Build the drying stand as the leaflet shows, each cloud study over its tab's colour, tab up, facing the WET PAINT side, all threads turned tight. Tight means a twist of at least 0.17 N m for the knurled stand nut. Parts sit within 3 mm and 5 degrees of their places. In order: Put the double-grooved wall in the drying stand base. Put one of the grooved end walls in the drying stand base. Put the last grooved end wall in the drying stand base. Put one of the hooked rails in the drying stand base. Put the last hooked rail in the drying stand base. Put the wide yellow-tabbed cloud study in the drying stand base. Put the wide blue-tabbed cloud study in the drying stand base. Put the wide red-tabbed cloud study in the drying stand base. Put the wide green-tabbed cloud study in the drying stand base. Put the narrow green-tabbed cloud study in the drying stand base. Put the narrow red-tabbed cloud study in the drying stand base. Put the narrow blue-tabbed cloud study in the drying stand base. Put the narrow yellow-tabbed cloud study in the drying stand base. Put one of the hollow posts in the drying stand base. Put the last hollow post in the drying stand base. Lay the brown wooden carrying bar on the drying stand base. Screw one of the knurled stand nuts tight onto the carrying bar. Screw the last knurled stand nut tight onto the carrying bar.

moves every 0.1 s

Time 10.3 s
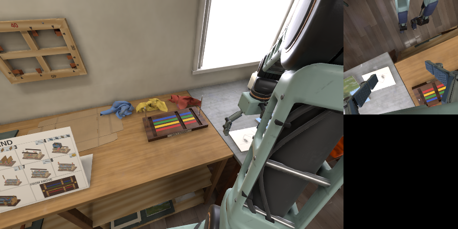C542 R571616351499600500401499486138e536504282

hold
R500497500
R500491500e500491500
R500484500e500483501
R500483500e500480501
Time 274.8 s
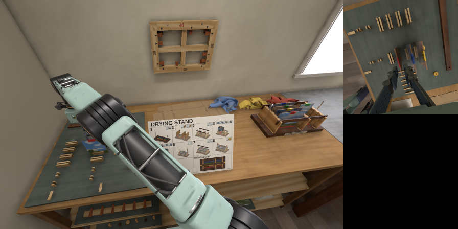C542 R396641370500600500484500599020e459560311

R493501497
hold
hold
hold
hold
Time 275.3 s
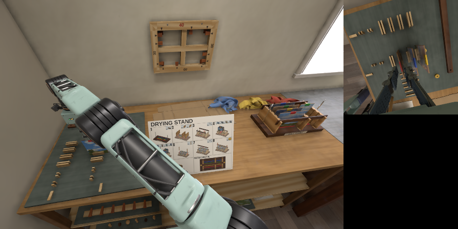C542 R394641369499600500484500599020e459561310

R500509500499500500500
R500519500
R500520501
R500514500
R500509500
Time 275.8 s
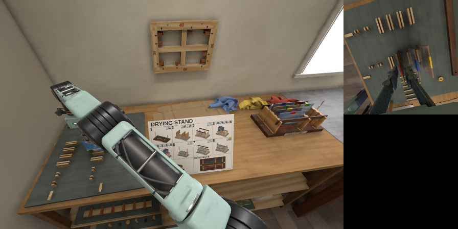C542 R394649369499600499484501599020e458564311

R500506500
hold
hold
R500500500500500500480
hold
hold
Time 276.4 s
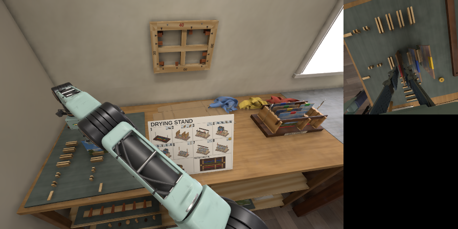C542 R394650369499600499484501599013e458565311

hold
hold
hold
R500497500
R500482500
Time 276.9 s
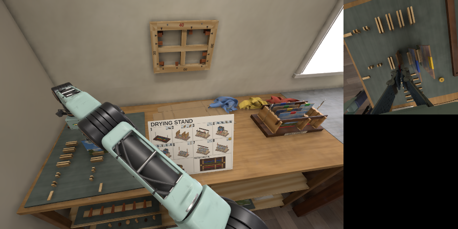C542 R394649369499600499484501599003e458565311

R501464500
R505451502
R510447505
R519450510500500499500
R528457513
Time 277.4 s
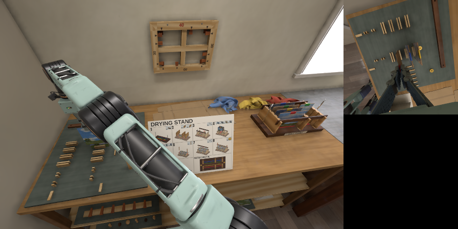C542 R398626372499600499484501599003e462556311

R537465516
R544472519500501499500
R548480520
R550485521500500498500
R551491519
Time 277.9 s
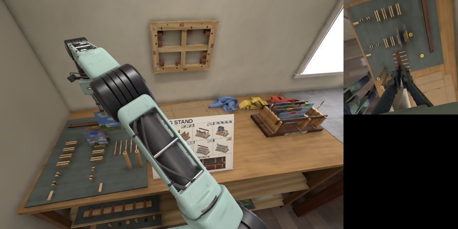C542 R421612382501600499485501599003e474540312

R552495518
R552498517500500499500
R553499516500500498500
R553501514
R554503513
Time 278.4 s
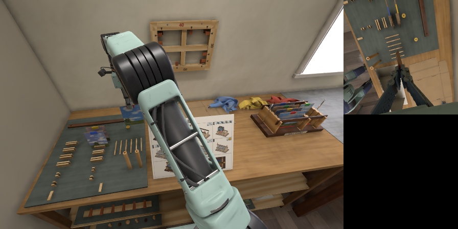C542 R450611390502600499484501599003e486530312

R555504512501500499500
R554504511
R554504510500500498500
R554504509
R555504507500501498500
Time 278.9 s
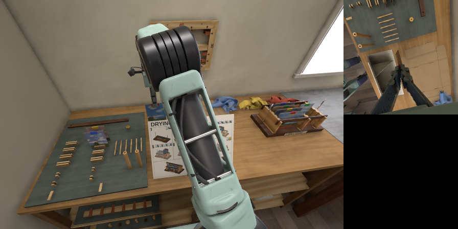C542 R479613396504600500484501599003e498524313

R555504505
R555504504
R554504504500500499500
R549503502
R541503501
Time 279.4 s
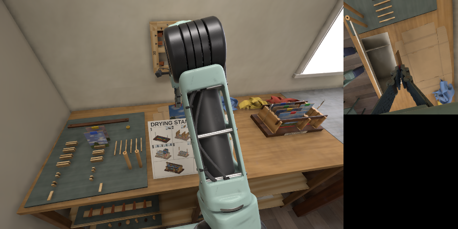C542 R508615398505600500485501599003e508521314

R523501500501500499500
R507500500
hold
hold
hold
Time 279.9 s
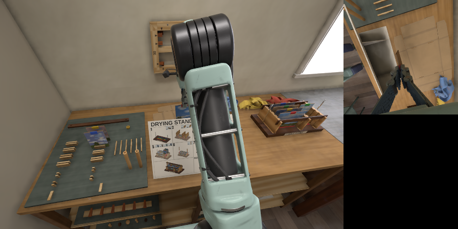C542 R514615398506600501485500599003e510521313

R500500500 B500498500
B500496500
B500492500
B500489500
B500486500
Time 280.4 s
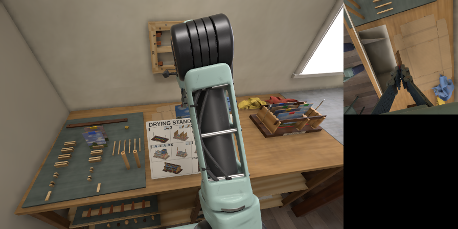C542 R514615398506600501485500599003e510521314

B500484500
B500481500
B500478500
B500475500
B500473500
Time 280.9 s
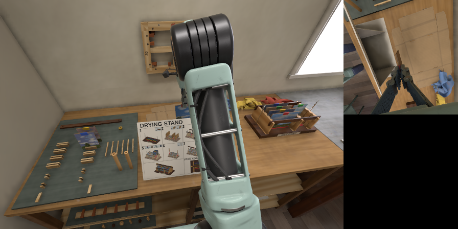C542 R514615398506600501485500599003e511521314

B500471499
B500469499
B500467500
B500465500
B500465500
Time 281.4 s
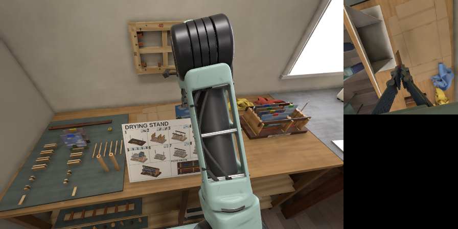C542 R514615398506600501485500599003e510521314

B500463500
B500461500
B500460499
B500461499
B500461500
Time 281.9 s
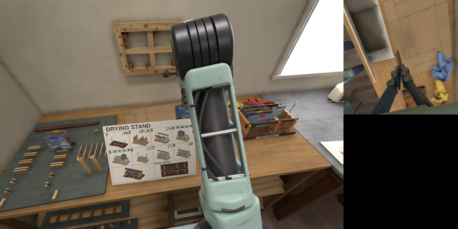C542 R514615398506600501485500599003e510521314

B500461500
B500461500
B501461500
B501462500
B500462500
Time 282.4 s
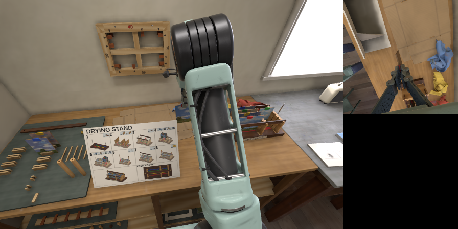C542 R514615398506600501485500599003e510521313

B500464500
B500466499
B500467499
B500468500
B500471500
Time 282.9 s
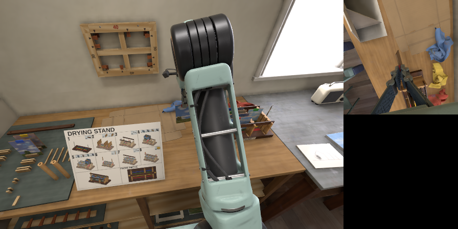C542 R514616398506600501485500599003e511521314

B500474500
B500476500
B500478500
B500481500
B500484500
